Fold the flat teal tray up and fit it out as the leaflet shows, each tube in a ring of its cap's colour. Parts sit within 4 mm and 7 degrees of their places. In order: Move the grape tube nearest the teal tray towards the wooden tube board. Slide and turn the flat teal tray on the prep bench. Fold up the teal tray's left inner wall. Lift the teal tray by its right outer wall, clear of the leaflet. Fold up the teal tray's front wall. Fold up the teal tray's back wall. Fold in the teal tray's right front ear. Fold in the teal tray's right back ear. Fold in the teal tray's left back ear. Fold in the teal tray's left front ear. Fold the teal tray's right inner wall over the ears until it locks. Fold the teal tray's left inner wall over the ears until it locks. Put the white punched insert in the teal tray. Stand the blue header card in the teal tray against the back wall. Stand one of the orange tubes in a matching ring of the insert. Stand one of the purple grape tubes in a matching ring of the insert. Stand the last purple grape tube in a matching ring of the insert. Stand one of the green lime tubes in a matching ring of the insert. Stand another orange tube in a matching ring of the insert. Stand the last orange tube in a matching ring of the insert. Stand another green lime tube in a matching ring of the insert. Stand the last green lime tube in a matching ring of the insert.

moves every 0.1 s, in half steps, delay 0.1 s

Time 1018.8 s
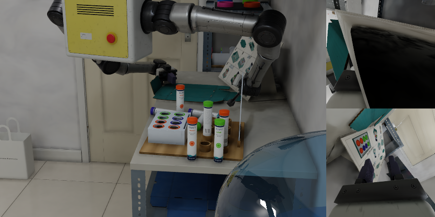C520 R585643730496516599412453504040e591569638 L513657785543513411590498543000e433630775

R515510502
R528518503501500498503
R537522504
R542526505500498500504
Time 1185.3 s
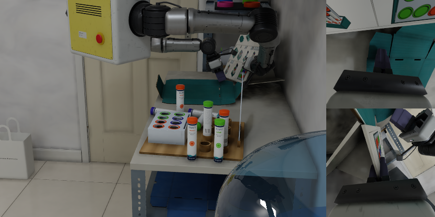C520 R597635759482530594409458496003e589569655 L572656780540591494486500401000e472611791

R492494502501498487500
R492496502501496487500
R491494504501496487500
R489494503500496488500
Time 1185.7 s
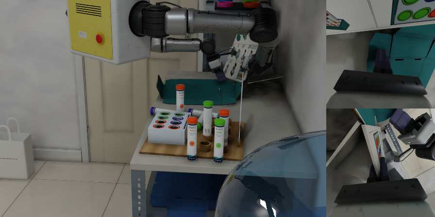C520 R595633760483532593406466495003e589569653 L572656780540591494486500401000e472611791

R489494503500496488500
R492496502501496487500
R490496501500496486500
R489494503500496488500
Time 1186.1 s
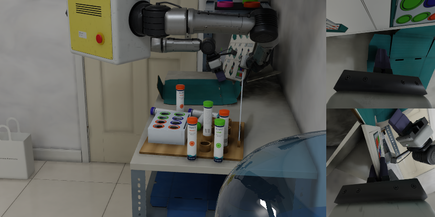C520 R593632760484533593404473493003e589569652 L572656780540591494486499401000e472611791

R489496503500496488500
R489494503501496487500
R489494503500496486500
R491494504500496488500
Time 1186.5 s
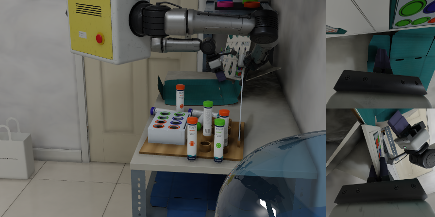C520 R591631761486534593402481492003e589570650 L572656780540591494486499401000e472611791

R492496502500496488500
R493496503501496491500
R494498501500498493500
hold
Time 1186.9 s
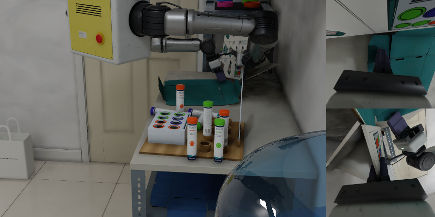C520 R589630761486535593401487490003e589570650 L572656780540591494486500401000e472611791

hold
R500500500
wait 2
R499498502
R499494502
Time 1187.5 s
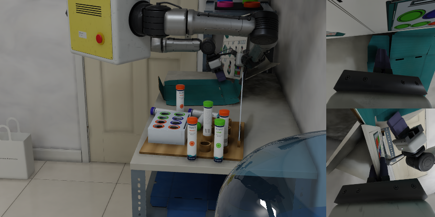C520 R589630761486535592401487490003e589570650 L572656780540591494486500401000e472611791

R499490502497500498500
R501490503
R501490503497500498500 L503502499500502500500
R501488503496502500500 L506504499502504501500
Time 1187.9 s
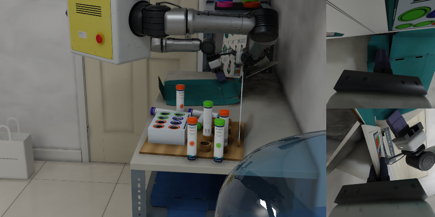C520 R589628762486538592401487491003e589567650 L572656780540591494486500401000e472611791

R502488501 L510506499502506501500
R502492501498502499500 L510508499500508500500
R502492501 L509508501499508502500
R499494502498500499500 L509508501501508503500
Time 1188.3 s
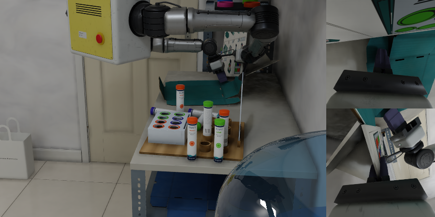C520 R589626762487540591401487492003e589565651 L574658780539592492481500402000e474610789

L512508500501510503500
R500498500 L513508498499510502500
L510508499500508500500
L507506500502506501500
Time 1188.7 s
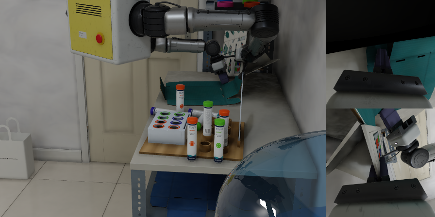C520 R589626762487540591401486492003e589564651 L576659780537592490474500403000e478608786

L506506501502504501500
L506506499500504500500
L504504498
L501502494
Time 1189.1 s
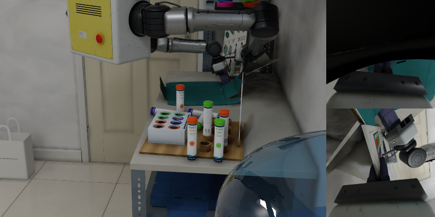C520 R589626762487540591401486492003e589564651 L577660780536593489471500404000e479608784

L501502491
L499502490
L499502490
L500502493
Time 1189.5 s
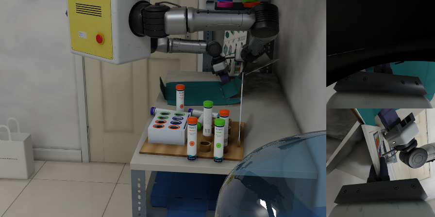C520 R589626762487540591401486492003e589564651 L577660778536593489471500404000e479608784

L500500493
L501500494
L500502496
hold
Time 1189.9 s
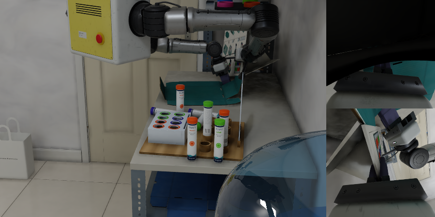C520 R589626762487540591401486492003e589564651 L577660777536593489471500404000e479608784

L499502497
hold
L500502496
hold
L501502494
L500502493
L501502491
hold
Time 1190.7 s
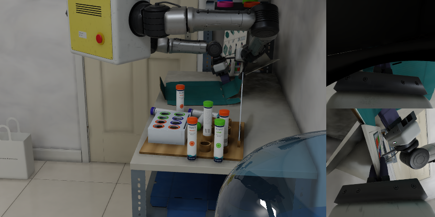C520 R589626762487540591401486492003e589564651 L577660776536593490472500404000e479609784

L501502491
L502502489
L500502488
L501502487
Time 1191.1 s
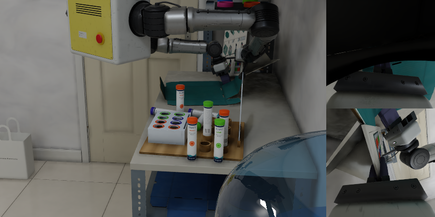C520 R589626762487540591401486492003e589564651 L577660776536593490472500404000e479609784

hold
L501504487
L502504485
hold
L501504484
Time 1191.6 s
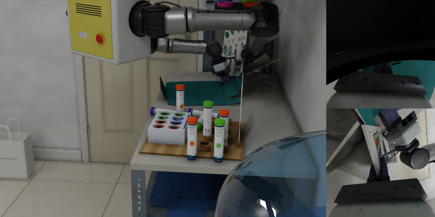C520 R589626762487540591401487492003e589564651 L577660776536593490472500404000e479609783

L501504484
L501504484
L502504482
hold
L502504482
L502504482
hold
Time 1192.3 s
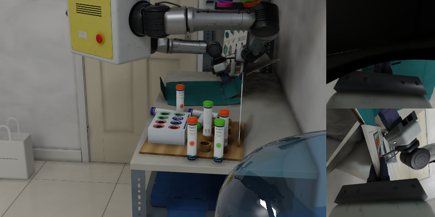C520 R589626762487540591401487492003e589564650 L577660775536593490473501404000e479609783

L503504480
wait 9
L501504479
hold
L501506479
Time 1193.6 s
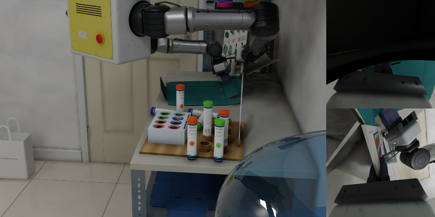C520 R589626761487540591401487492003e589563650 L578659775536593491473501404000e479609783

L502506478
hold
L503506476
L501506475
hold
L501506475
L502506473
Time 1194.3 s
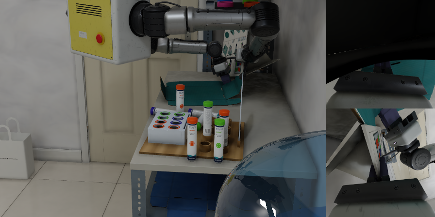C520 R589626761487540591401487491003e589563650 L578659774537593491473501404000e479609783

hold
L502506471
hold
L502506471
hold
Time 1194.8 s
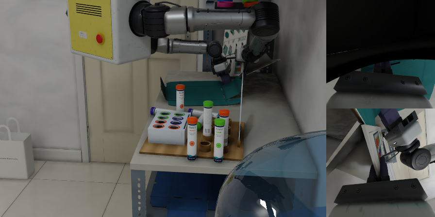C520 R589625761487540591401487491003e589563650 L578659774537593491474501404000e479609783

L502506471
hold
L503506469
hold
hold
L503508469
hold
hold
L503508469
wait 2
L501508468
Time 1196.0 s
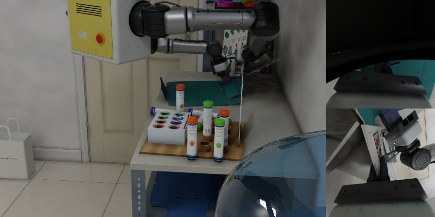C520 R589625761486540591401487491003e589563650 L578659774537593491474501404000e480609783

hold
L502508471
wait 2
L502508471
hold
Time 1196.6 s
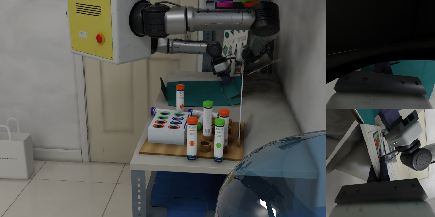C520 R589625761486540591401487491003e589563650 L578659773537593491474501404000e479609783

hold
hold
hold
hold
L503508469
hold
hold
hold
hold
hold
L503508469
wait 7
L504508467
hold
hold
hold
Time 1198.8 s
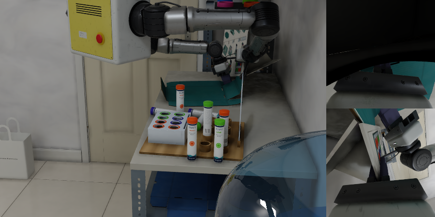C520 R589625761486540591401487491003e589563650 L578659773537593491474501404000e480609782

hold
hold
hold
hold
hold
hold
L501510468
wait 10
L501510468
hold
hold
hold
hold
hold
hold
hold
L502510466
hold
hold
hold
L502510466
hold
hold
hold
L502510463
hold
hold
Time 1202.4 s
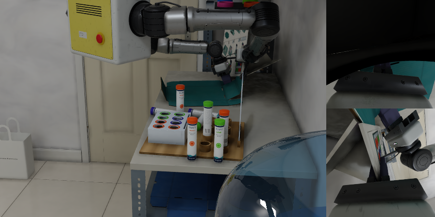C520 R589625761486540591401487491003e589563650 L578659772537593492474502403000e480609782

hold
hold
L502510463
hold
L503510462
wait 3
L503512462
hold
R495500516498504499500 L502510459
hold
hold
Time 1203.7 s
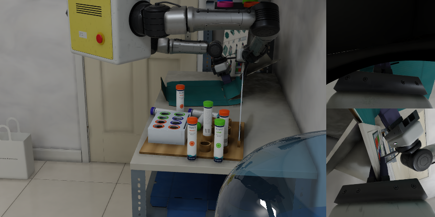C520 R589625760486540591401487491003e589563649 L578659772537593492474502403000e480609782

hold
L502512459
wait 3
L503512457
hold
L503512457496508502500
hold
hold
L503512457
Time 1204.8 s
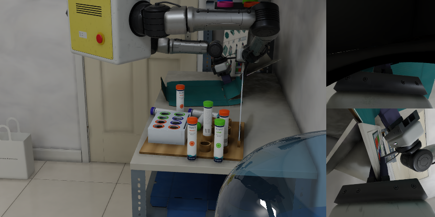C520 R589625760486540591401487491003e589563649 L578659772537593492475502403000e480609782

hold
hold
hold
L502512454
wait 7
L502514454
hold
hold
hold
hold
hold
L503512453
hold
hold
hold
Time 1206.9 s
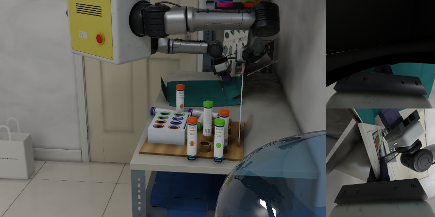C520 R589625760486539591401487491003e589563649 L578658771537593493475502403000e480609782

hold
L502514454
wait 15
L502514454
hold
hold
hold
hold
R495502523 L503514453
hold
hold
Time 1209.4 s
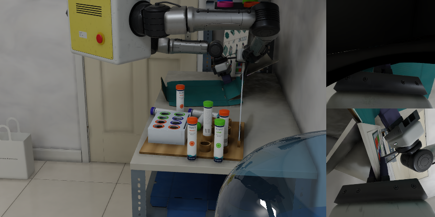C520 R590625760486539591401487491003e589563649 L578658771537593493475502403000e480609782

L502514452
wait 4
L503514450
hold
hold
R492502524
L501514449
hold
R494502525 L502514447
hold
hold
hold
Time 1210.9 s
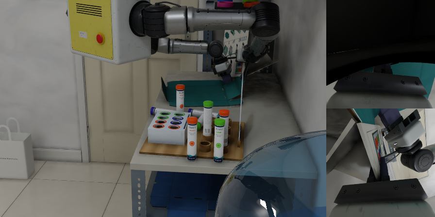C520 R590625760486539591401487491003e589563649 L579658771537593493476503403000e480609782

hold
L501516444
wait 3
R491502525 L501516444
L503516443
hold
hold
R493502526
hold
L502516440
hold
hold
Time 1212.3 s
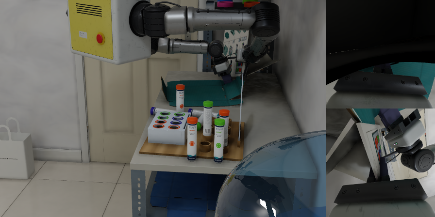C520 R590625760486539591401487491003e589563649 L579658771537593494476503403000e480609782

hold
hold
L502516440
hold
hold
hold
R492504528 L503516438
hold
hold
hold
L501516437
hold
hold
hold
hold
L502518436
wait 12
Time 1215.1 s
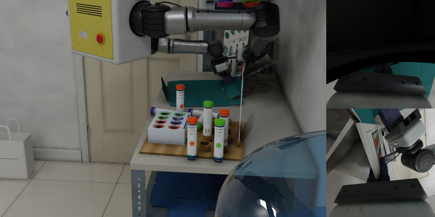C520 R590625760486538591401487490003e589563649 L579658771537593494477503403000e480609782

hold
hold
hold
hold
hold
hold
hold
hold
hold
hold
hold
hold
hold
R491504530
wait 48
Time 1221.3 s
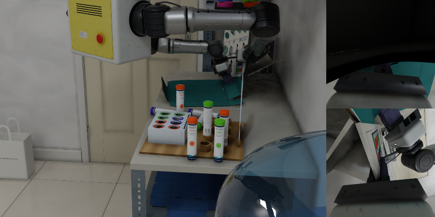C520 R590625760486538591401487490003e589563649 L579658771537593494477503403000e480609782

hold
hold
hold
hold
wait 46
